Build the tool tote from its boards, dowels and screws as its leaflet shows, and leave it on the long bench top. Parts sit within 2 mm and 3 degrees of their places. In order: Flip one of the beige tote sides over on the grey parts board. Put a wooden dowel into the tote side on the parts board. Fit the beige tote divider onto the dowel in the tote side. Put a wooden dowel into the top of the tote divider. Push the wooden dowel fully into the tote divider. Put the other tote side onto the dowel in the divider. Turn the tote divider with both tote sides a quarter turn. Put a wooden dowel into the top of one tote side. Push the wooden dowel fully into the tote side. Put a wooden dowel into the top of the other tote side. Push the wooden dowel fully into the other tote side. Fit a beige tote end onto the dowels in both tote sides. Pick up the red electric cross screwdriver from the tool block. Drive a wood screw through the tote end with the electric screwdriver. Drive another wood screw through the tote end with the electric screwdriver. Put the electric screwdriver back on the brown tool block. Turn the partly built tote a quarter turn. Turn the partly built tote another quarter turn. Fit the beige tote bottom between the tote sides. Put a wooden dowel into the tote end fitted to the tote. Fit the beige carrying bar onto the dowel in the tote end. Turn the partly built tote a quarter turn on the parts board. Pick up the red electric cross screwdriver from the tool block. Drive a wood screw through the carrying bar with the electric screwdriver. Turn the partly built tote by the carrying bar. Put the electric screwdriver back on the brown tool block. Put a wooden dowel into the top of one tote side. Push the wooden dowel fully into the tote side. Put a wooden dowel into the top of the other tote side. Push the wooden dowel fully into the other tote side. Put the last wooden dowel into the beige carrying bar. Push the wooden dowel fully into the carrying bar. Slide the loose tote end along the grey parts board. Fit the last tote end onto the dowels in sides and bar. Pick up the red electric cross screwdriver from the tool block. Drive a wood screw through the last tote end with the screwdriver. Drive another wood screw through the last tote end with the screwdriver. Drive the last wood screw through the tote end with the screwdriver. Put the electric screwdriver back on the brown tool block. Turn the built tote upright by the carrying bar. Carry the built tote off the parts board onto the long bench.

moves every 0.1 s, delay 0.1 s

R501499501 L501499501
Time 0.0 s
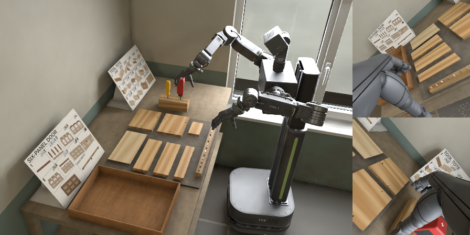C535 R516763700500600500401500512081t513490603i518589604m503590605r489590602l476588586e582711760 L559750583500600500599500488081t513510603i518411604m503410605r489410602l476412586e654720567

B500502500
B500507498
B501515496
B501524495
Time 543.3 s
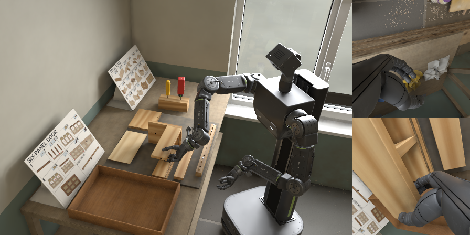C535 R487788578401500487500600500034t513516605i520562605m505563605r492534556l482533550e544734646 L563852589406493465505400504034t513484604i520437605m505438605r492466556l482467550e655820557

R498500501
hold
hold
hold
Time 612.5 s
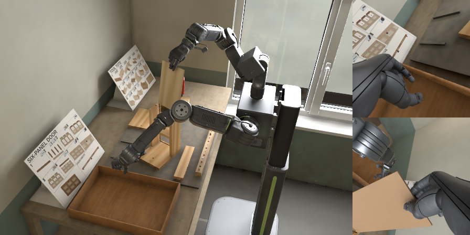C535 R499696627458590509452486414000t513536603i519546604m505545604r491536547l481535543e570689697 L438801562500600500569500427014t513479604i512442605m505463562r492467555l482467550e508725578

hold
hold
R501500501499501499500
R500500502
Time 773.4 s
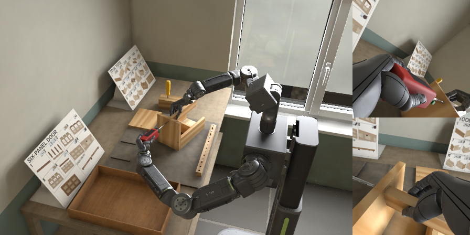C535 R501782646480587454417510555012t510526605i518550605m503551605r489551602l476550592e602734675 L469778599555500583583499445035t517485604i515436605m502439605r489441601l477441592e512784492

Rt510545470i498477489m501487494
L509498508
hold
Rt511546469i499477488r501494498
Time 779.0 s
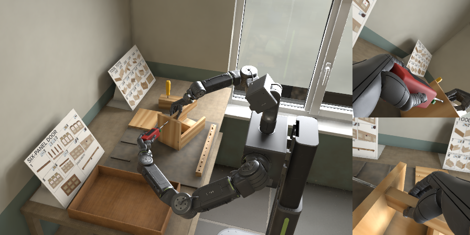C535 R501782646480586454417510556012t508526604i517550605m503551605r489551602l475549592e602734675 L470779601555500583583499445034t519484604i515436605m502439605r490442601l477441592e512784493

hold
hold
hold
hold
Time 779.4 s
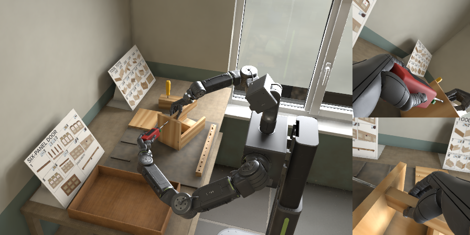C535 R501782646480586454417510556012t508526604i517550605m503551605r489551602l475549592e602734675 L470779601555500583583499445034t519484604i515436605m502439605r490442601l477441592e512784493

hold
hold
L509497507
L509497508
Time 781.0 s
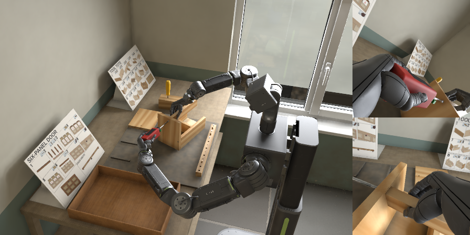C535 R501782646480587454418510556012t508526604i517550605m503551605r489551602l475549592e602734675 L471779601555500583583499445034t519484604i514436605m502439605r490442601l477441592e512784493

hold
R499500493498499499500
hold
R499500493497500498500
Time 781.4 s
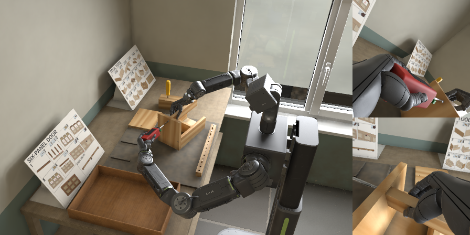C535 R501782646480586454418510556012t508526604i517550605m503551605r489551602l475549592e602734675 L471779601555500583583499445034t519484604i514436605m502439605r490442601l477441592e512784493

R498500493497500497500
hold
hold
R499500493498499498500
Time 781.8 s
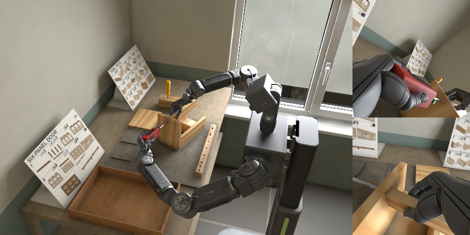C535 R501782646482586452418514556012t507526604i517550605m503551605r489551602l475550592e602734675 L471779601555500583583499445034t519484604i514436605m502439605r490442601l477441592e512784493

hold
Rt513548466i500475487
hold
hold
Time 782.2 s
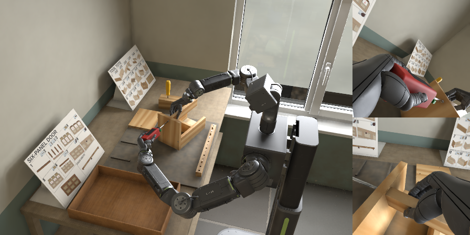C535 R501782646483586452418515555012t507526604i516550605m503551605r489551602l475550592e601734675 L471779601555500583583499445034t519484604i514436605m502439605r490442601l477441592e512784493

hold
Rt514549465
hold
L510497508
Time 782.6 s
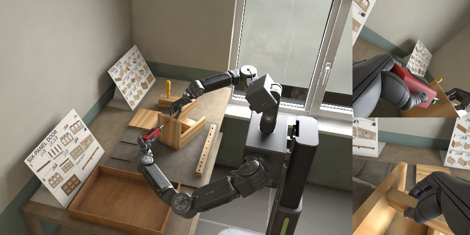C535 R501782646483586452418514555012t507526604i516550604m503551605r489551602l475550592e601734675 L471779601555500583583499445034t520484604i514436605m502439605r490442601l477441592e512784493

hold
hold
L510498509
hold
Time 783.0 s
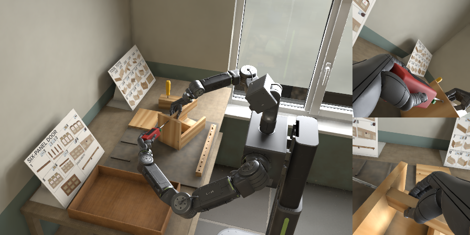C535 R501782646483586452418514555012t507526604i516550604m503551605r489551602l475550592e601734675 L471779601555500583583499445034t520484604i514436605m502439605r490442601l477441592e512784493

L511498509
hold
hold
hold
hold
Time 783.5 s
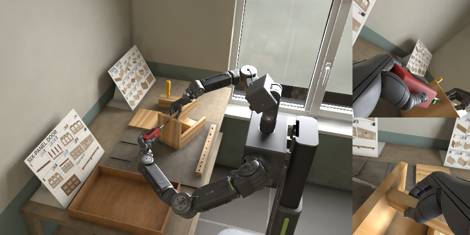C535 R501782646483586452418514555012t507526604i516550604m503551605r489551602l475550592e601734675 L471779602555500583583499445034t520484604i514436605m502439605r490443601l477441592e512784493

L510497508
hold
hold
R498500493
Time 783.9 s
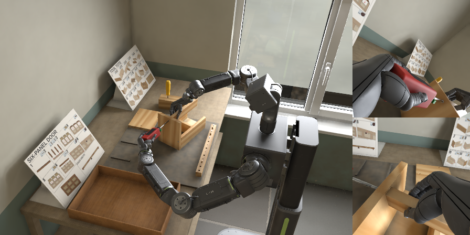C535 R501782646483586452418514555012t506526604i516550604m503551605r489551602l475550592e602734675 L471779602555500583583499445034t520484604i514436605m502439605r490442601l477441592e512784493

L510497509
L511497509
L511498510
L512498510
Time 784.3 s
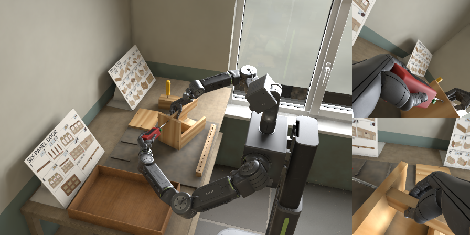C535 R501782646483586452418515555012t506526604i516550604m503551605r489551602l475550592e601734675 L471778602555500583583499445034t520484604i514436605m502439605r490442601l477441592e512784493

hold
L512497510
R499500492 L512497510
hold
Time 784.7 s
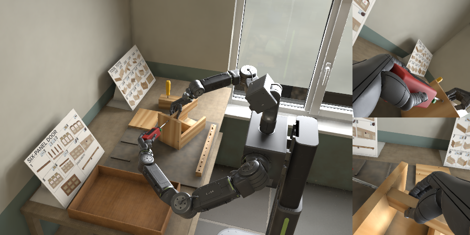C535 R501782647483586452418515555012t506526604i516550605m503551605r489551602l475550592e601734675 L471779602555500584584498445034t520484604i514436605m502440605r490443601l477441592e512784493

L512497511
hold
hold
hold
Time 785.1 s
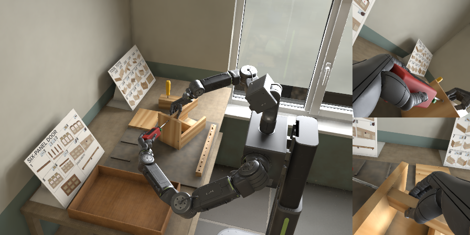C535 R501782647483586452418515555012t505526604i516550605m502552605r489551602l475550592e602734675 L471779602555500584584498445034t521484604i514436605m502440605r490443601l477441592e512784493

hold
hold
L512497511
L513496511
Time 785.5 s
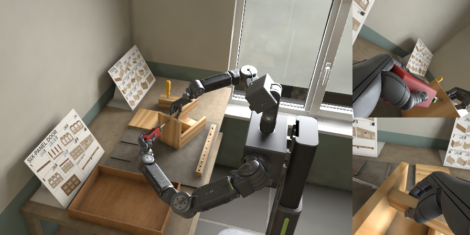C535 R501782647483586452418515555012t505526604i516550605m502552605r489551602l475550592e602734675 L471779602555501583583498445033t521484604i513436604m501440605r490443601l477441592e512784493

Lt499452473i504529491r500505499
hold
L513496511
hold
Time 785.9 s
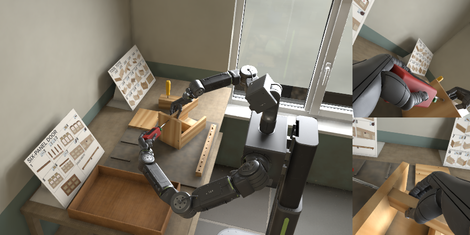C535 R501782647483586452418515555012t505526604i516550605m502552605r489551602l475550592e602734675 L472779603555502584584498445034t522483604i516435605m501440605r489444601l477441592e512784493

hold
L513496511
hold
L513496511
L513496512
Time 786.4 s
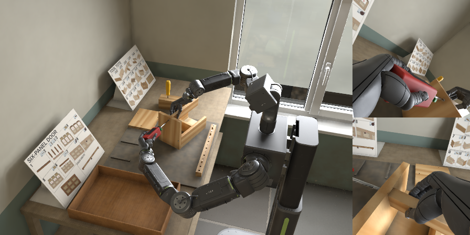C535 R501782647483586452418515556012t504526604i516550605m502552605r489551602l475550592e602734675 L472779603555502584584498445033t522483604i516435605m502440605r489444601l477441592e512783493

hold
hold
hold
L511495508
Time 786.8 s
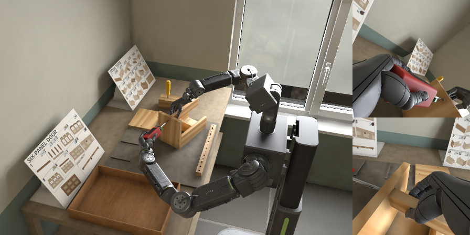C535 R501782647483586452418515556012t504526604i516550605m502552605r489551602l475550592e602734675 L472779603555502584584498445033t523483603i516435605m502440605r489444601l477441592e512783493

L509496505t498453474i501529491r501505499
L505496500
L500496495
L495496489
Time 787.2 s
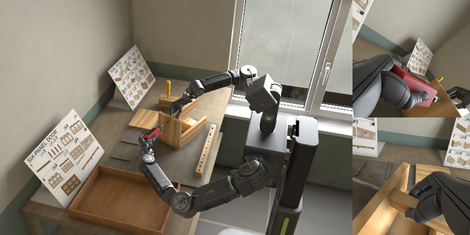C535 R501782646483586452418515555012t505526604i516550605m503552605r489551602l475550592e601734675 L472779603555502583583498445033t522483604i515435605m502440605r490444601l477441592e512784493

L491497484
L489497481
Rt510540478i500480491m501489495r500495498l500497499 L488497481
Rt503516496i500493498m500496499r500498499l500499500 L490499485
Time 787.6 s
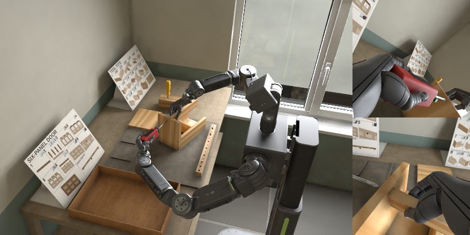C535 R501782645483586451418515555012t506526604i517551605m503552605r490551602l476549592e601733675 L468778598556500583583500444034t521484604i516435605m502439605r490443602l477441592e512785492

Rt500499500i499500500m500501500r500501500l500501500 L493500489
R501497500t500499500i499501500r500501500l500502500
R502494502500500500500t500499500i500502500m500502500r500502500l500502500 L499499496
R504487506t501499500i500502500m500502500r500503500l500503500 L501498498
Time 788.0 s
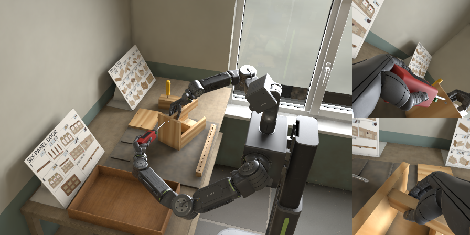C535 R500782645484585451418516555017t506523604i516552605m503553605r490553602l476551592e600733675 L466779594556499583583500444034t521484604i516435605m502439605r490443602l477441592e513785492

R505481510t502495499i500505500m500506500r500506500l500507500
R506478513501501500500t505490499i500511500m500511500r500511500l501510500
R506478513t506490499i501510500r500509500l500510500 Lt500453475i500528492r500507498
R505482511t505494500i501505500m500504500r500505500l500508499
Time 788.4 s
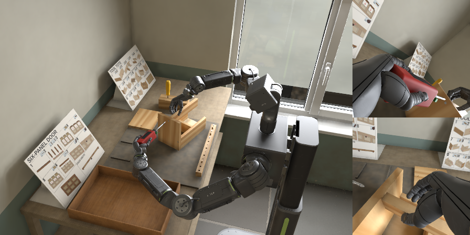C535 R502776649483586451418515555032t509516604i517560605m503561605r489561602l477560592e603733675 L466779594556499583583501444034t521484604i516435605m502439605r490443602l477441592e513785492

R503487507t502500500i501501500m500501500
R502492503t501502501l500502500
Rt500503501
hold
